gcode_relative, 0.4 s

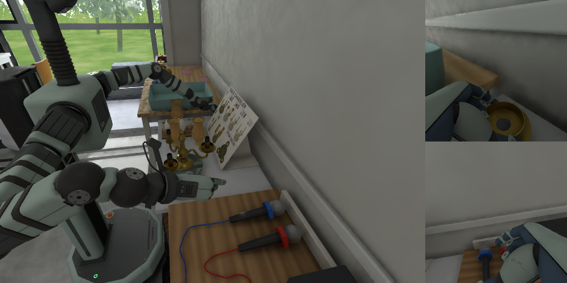R 458 -418 287, 41 72 -57, 87 -49 1, 47, tips 12 -1 104, 12 79 105, 5 37 62, -9 34 55. L 705 425 46, 66 -28 -69, -40 -92 -1, 36, tips 13 -6 105, 12 -71 106, 5 -37 56, -8 -34 50. Base. Camera 386 -788 648, 18 81 -55, 98 -21 1

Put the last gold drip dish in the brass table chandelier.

T1 G91 G1 X0.0 Y0.0 Z0.0 A0.0 B0.0 C0.0 S46.6
T2 G91 G1 X-0.5 Y-0.6 Z84.7 A0.0 B0.0 C0.0 S21.5
T2 M100 (middle) 0.0 0.0 -2.3
T2 M100 (ring) 0.0 -1.0 -3.7
